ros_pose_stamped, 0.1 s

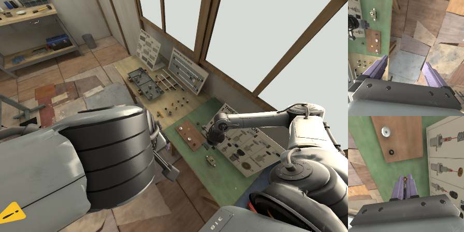R 258 -349 103, 0 -1 -100, 1 -100 1, 9. L 319 -31 490, 0 0 -100, 0 100 0, 94. Base. Camera 214 -40 879, 41 -30 -86, -60 -80 0
right_pose: {position: {x: 0.2579, y: -0.3487, z: 0.1029}, orientation: {x: 1.000, y: 0.004, z: 0.001, w: 0.003}}
right_gripper: {position: 0.0095}
left_pose: {position: {x: 0.3193, y: -0.0311, z: 0.4900}, orientation: {x: 0.000, y: -1.000, z: 0.000, w: 0.000}}
left_gripper: {position: 0.0940}
base: {forward: 0.0000, left: 0.0000, turn_left: 0.000}

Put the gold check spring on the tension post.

right_pose: {position: {x: 0.2139, y: -0.3409, z: 0.1059}, orientation: {x: 1.000, y: 0.004, z: -0.002, w: 0.002}}
right_gripper: {position: 0.0085}
left_pose: {position: {x: 0.3192, y: -0.0311, z: 0.4900}, orientation: {x: 0.000, y: -1.000, z: 0.000, w: 0.000}}
base: {forward: -0.0002, left: -0.0001, turn_left: 0.000}
